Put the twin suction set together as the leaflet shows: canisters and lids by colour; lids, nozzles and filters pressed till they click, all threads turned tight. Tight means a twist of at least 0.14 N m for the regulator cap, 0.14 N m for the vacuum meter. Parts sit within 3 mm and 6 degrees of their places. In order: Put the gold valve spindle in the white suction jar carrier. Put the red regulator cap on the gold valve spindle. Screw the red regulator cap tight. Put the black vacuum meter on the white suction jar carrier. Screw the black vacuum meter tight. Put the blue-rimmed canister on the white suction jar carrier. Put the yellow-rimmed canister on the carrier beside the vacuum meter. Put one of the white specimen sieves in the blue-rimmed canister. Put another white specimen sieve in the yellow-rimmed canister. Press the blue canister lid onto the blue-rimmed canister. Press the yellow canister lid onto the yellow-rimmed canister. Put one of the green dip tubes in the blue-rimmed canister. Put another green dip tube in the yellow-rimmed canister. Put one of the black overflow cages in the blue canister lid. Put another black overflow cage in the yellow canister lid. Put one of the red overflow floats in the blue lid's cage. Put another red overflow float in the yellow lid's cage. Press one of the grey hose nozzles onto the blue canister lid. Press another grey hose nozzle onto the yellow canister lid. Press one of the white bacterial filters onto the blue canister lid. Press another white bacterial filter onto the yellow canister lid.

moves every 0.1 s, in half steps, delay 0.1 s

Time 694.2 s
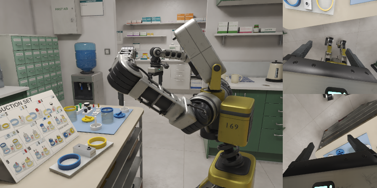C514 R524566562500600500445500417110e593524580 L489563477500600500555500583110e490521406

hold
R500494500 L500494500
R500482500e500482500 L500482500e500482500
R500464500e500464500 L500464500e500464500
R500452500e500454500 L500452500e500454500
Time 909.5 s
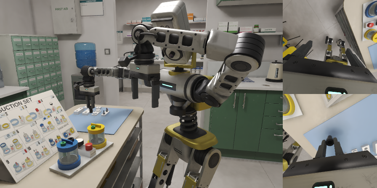C514 R430589533500600500411500545024e464547597 L505545417500600500446500584110e571503389

R541480402e448498442
R541480402e446502435
R542478401e447498429
R543480403
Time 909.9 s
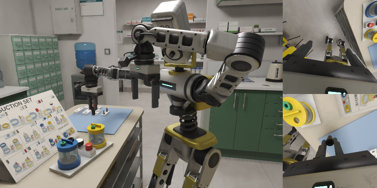C514 R437585514500600500411500545024e453547583 L505546417500600500446500584110e571504389

R543482403
R541490404
R537498411
R526516439
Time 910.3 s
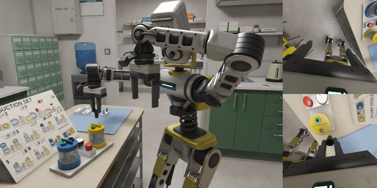C514 R447583492500600500411500545024e445546564 L505545417500600500446500584110e571504389

R513530468
R505524489
hold
hold
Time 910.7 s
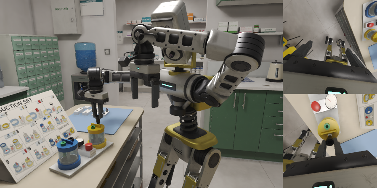C514 R448587490500600500411500545024e444548560 L505545417500600500446500584110e571504389

hold
R500506500
R500510500
R500512500
R500512500
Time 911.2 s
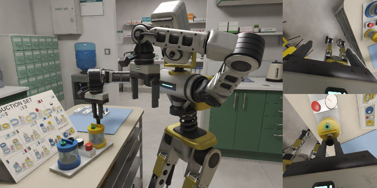C514 R448588490501600500411500545024e444548561 L505545417500600500446500584110e571504389

R500514500
R498514499
hold
R500502500
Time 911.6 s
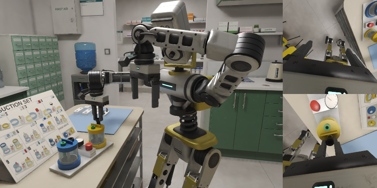C514 R448591490500600500411500545024e444550561 L505545417500600500446500584110e571504389

hold
hold
R500520500
R500536500
R500532500
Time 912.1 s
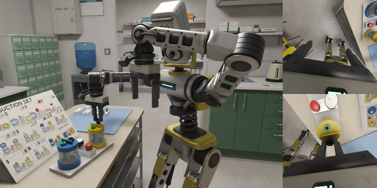C514 R448594490501600500411500545024e444551561 L505545417500600500446500584110e571504389

R500516500499500502500
hold
hold
hold
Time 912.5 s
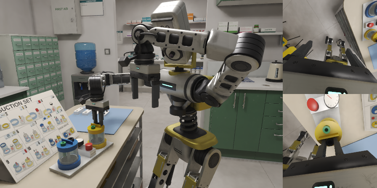C514 R448597490500600500411500545024e444552561 L505545417500600500446500584110e571504389

R500502500500500500514
hold
hold
hold
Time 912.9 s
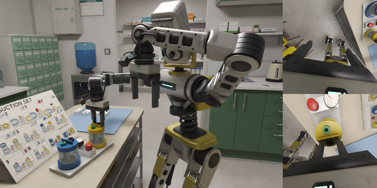C514 R448597490500600500411500545038e444552562 L505545417500600500446500584110e571504389

R500490500
R500474500
R497464512500504500500
R490460535500510500500
R482470562499518502496
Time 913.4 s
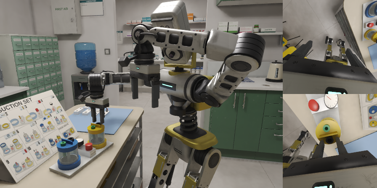C514 R447590493500600500412500548038e445549564 L505546416500600500446500584110e571504389

R474486587497526501500
R470502601497530501500
R469510603497530501500
R469512603498530504500
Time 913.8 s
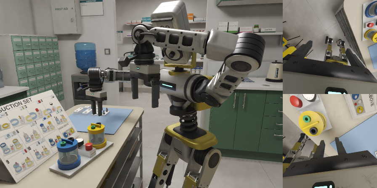C514 R441589513498600498424500565034e454549584 L505545417500600500446500584110e571504389

R469512603498532504500
R469512605498532504500
R469514603498530504500
R469514603498530504500
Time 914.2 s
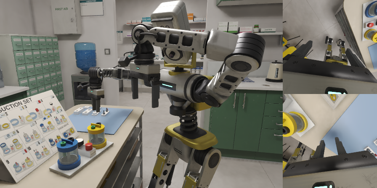C514 R435592535495600497441500581034e469546601 L505545417500600500446500584110e571504389

R469514603498532504500
R469512605498532504500
R469512605498530504500e559494534
R469514605498530504500
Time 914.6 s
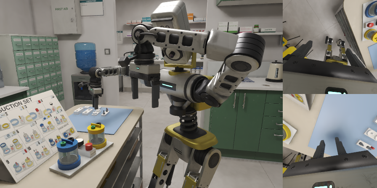C514 R428595558492600497461500592034e484543610 L505545417500600500446500584110e571504389

R469514605498530504500
R470514605501532503500
R469512603500532504500
R469512603500530504500
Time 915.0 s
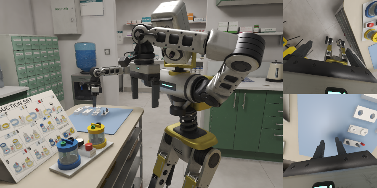C514 R422598580489599498483500599034e492542614 L505545417500600500446500584110e571504389

R469512605500530504500e517500506
R469514605500532504500e505508503
R469512605502532505500
R469512605502530505500
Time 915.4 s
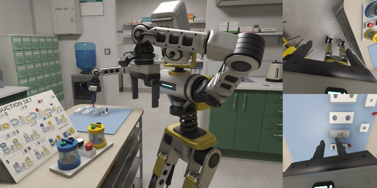C514 R416600600486599500504501600034e494542614 L505545417500600500446500584110e571504389

R470514605503530504500
R469514605503532504500
R469514605502532505500
R469516603502530505500
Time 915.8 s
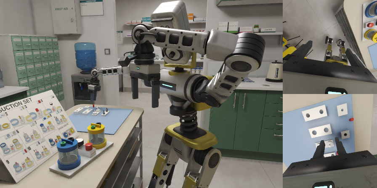C514 R409604625484599505529500596034e489543613 L505545417500600500446500584110e571504389

R470524601503530504500
R474532583501524503500
R482540553501516503500
R490534526
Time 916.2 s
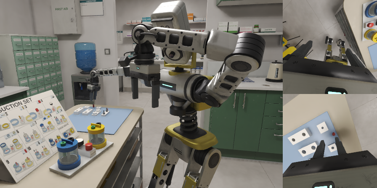C514 R404609642483598508545501590034e478546607 L505545417500600500446500584110e571504389

R494518508502502501500
hold
hold
hold
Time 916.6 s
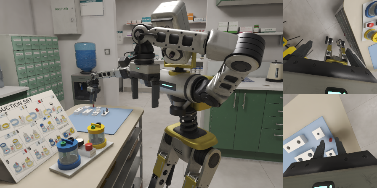C514 R403612644483598509546500589034e476547606 L505545417500600500446500584110e571504389

hold
R503524499
R504544500
R503536499
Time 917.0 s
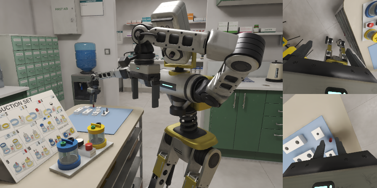C514 R404618644483598509546500589034e475547606 L505545417500600500446500584110e571504389

hold
R500500500
hold
R500500500500500500466
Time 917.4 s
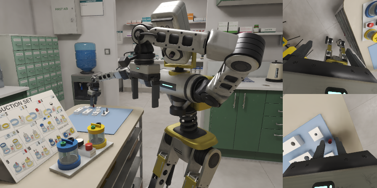C514 R404619644483598509546500589034e475548605 L505545417500600500446500584110e571504389

hold
hold
hold
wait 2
R500488500
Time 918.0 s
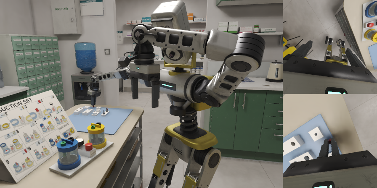C514 R404619644483598509546500589010e475548606 L505545417500600500446500584110e571504389

R500476496
R504460473500494500500
R506450445500488500500
R509454420500482500500e551486528
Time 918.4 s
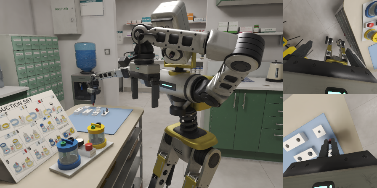C514 R405609636482598509541499591010e481545609 L505545417500600500446500584110e571504389

R511468401500478500500e544496523
R511478392498476499500e535494514
R512482391498474499500e524492509
R514486390499474497500e515494505
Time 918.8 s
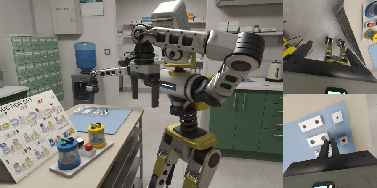C514 R407605616481598506526499596010e489543613 L505545417500600500446500584110e571504389

R512486389499474497500e504500502
R512484389498474499500
R512484389498474499500
R514486390500476500500
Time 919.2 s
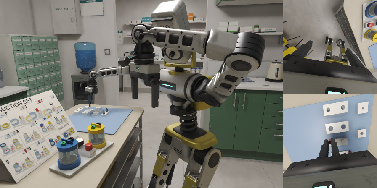C514 R410601590480598502505499600010e489543613 L505545417500600500446500584110e571503389

R512484389500474500500
R512484389498474499500
R513484391499474497500
R513484391500476500500
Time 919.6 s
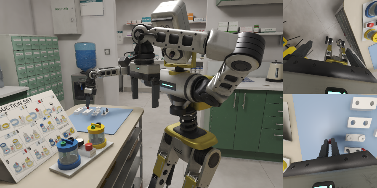C514 R413597566481598498486499599010e483543610 L505545417500600500446500584110e571503389

R512484391500476500500
R512484391500474500500
R514484390500474500500
R514484390498474499500
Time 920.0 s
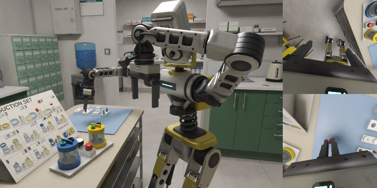C514 R415594546481598495471499596010e472546603 L505545417500600500446500584110e571503389

R512484391498474499500
R512484391500476500500
R513484391500476500500e438504434
R513484391500474500500e443500429
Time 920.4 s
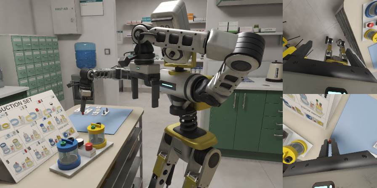C514 R418591519482598491451499587010e459548591 L505545417500600500446500584110e571503389

R513482391500474500500e445496424
R513484391500474500500e451498417
R513482391500476500500
R514484390500476500500
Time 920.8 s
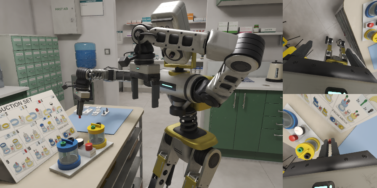C514 R421587496485598489436499577010e448547573 L505545417500600500446500584110e571504389

R513484391500474500500
R513484391497474501500
R513484391497474501500
R513484391499474502500
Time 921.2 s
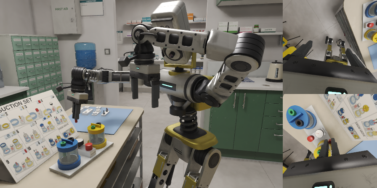C514 R424583473487598486422499563010e443546553 L505545417500600500446500584110e571504389

R513486391500476500500
R513492393500476500500
R511502401499478502500
R508518431499484502500
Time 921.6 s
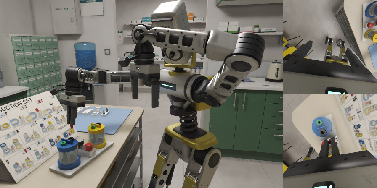C514 R427583451489598484413498549010e443544531 L505545417500600500446500584110e571504389

R505530465497492501500
R501526487
hold
R500500500500500500500
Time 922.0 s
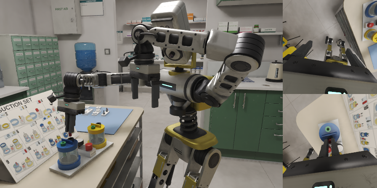C514 R427587448489598483412499547010e444546528 L505545417500600500446500584110e571504389

hold
R499500502
R499504502501500498500
R499508502499500497500
R499512502
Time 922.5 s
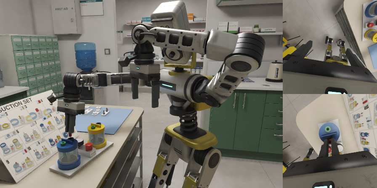C514 R427588449491598483412500547010e444547528 L505545417500600500446500584110e571504389

R499514502
R500516500
R500514500
R500508500
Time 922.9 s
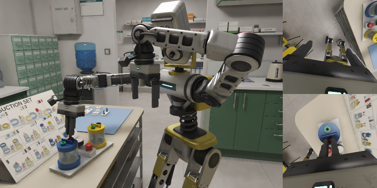C514 R427590449491598483412500547010e444548528 L505545417500600500446500584110e571504389

hold
hold
R500508500
R500514500
R500514500
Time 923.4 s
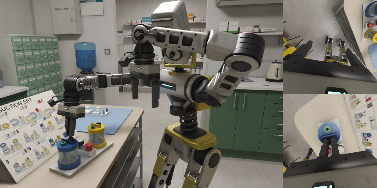C514 R427592449491598483412500547010e444549528 L505545417500600500446500584110e571504389

R500510500
hold
hold
hold
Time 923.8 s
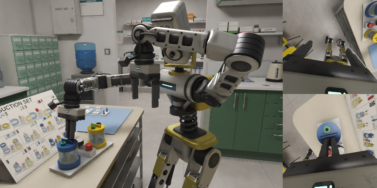C514 R427594449491598483412500547010e444550529 L505545417500600500446500584110e571504389

R500500500500500500514
hold
hold
hold
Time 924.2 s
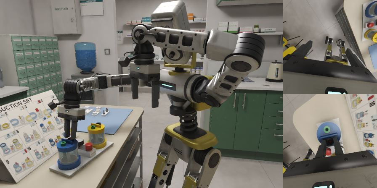C514 R427594449491598483412500547024e444550529 L505545417500600500446500584110e571504389

R500496500
R500488500
R499476513500498500500
R498464537501496498500
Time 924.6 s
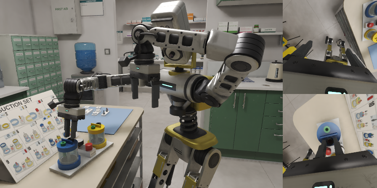C514 R427591450491598483411500547024e443549529 L505545417500600500446500584110e571504389

R495468568503494499510
R493488594503492499500
R493506609504490497500
R493514614504488497500
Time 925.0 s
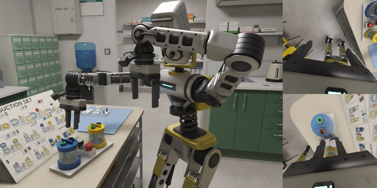C514 R426587465492598484409500542034e442548546 L505545417500600500446500584110e571504389

R495514615505488498500
R497516616505490498500
R497514616504490497500
R497514614504490497500
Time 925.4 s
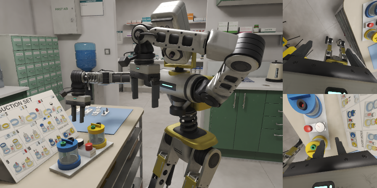C514 R425591492495599486406500534034e446550568 L505545417500600500446500584110e571504389

R498514612505490498500
R502516614505490498500
R502514614505490498500
R504514614505490498500
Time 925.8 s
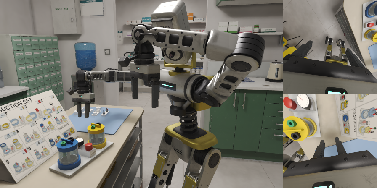C514 R425593514496599488404500528034e457549588 L505545417500600500446500584110e571504389

R504514614504490497500
R506514613504490497500
R506514613504490500500
R508514614504490500500
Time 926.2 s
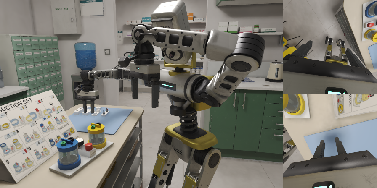C514 R426597541498600491402500519034e471546603 L505545417500600500446500584110e571504389

R509514613504490500500
R511514613505490498500e567486540
R513514614505488498500
R514514612504488500500
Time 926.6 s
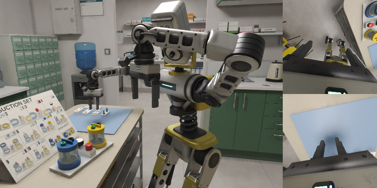C514 R428599562499600494401500513034e486543612 L505545417500600500446500584110e571504389

R515514613504490500500
R515514613504490500500
R518514612504490500500e553492514
R520514613504490500500e546496510
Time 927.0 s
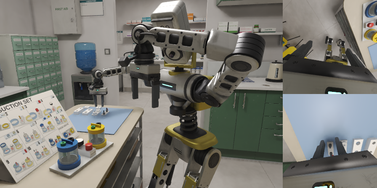C514 R432603590500600497400500504034e499540616 L505546417500600500446500584110e571504389

R519516610504490500500e540496508
R519522610504490500500e531498506
R517532592504492500500
R511542561503494499500
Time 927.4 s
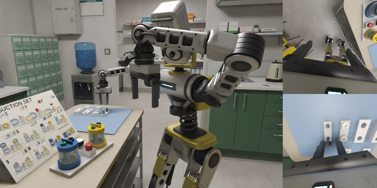C514 R435607610500600499400500498034e506539617 L505545417500600500446500584110e571504389

R506536529
R502518510
hold
hold
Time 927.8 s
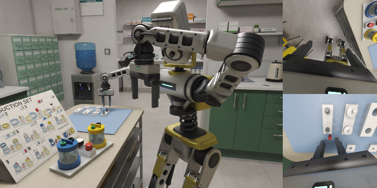C514 R437613616501600500400501496034e506540617 L505545417500600500446500584110e571504389

hold
hold
R500526500
R500548500
R498538499
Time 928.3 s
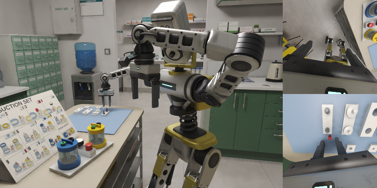C514 R437618616501600500400501496034e505540617 L505545417500600500446500584110e571504389

hold
hold
R500498500499500502466
hold
